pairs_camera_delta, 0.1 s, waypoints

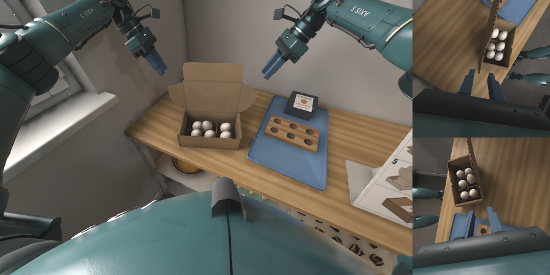R 207 -223 517, -47 55 69, 8 -75 65, 29. L -160 -246 542, 47 61 64, -7 75 -66, 30. Base. Head 6 50. Camera 1356, 0 -64 -77

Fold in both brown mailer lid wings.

R: position x=+0 y=+11 z=+14 rotation rx=-0.1 ry=-0.1 rz=-0.2 | L: position x=+0 y=+11 z=+13 | base forward=+0 left=+0 turn_left=+0.0 | head pan=+0.6 tilt=-0.2
